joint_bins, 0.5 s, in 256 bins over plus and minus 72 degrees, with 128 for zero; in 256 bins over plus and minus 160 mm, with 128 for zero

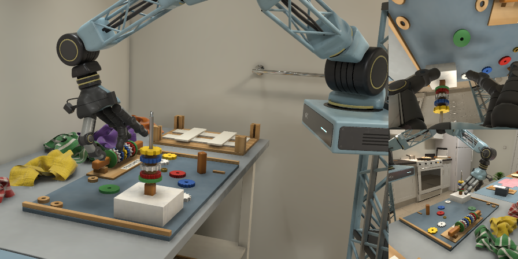R joints -41 59 -52 86 45 78 95, 725 143 919, -31 3 -95, -42 -90 10, 56, tips 0 -41 164, 30 124 157, 0 39 166, -30 123 158. Torso joints 509. Camera 495 1294 1243, 1 -98 -22, -100 -2 4

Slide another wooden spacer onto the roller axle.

132 132 124 132 141 115 146 92 128 128 128 128 128 128 128 128 128 128 128 128 128
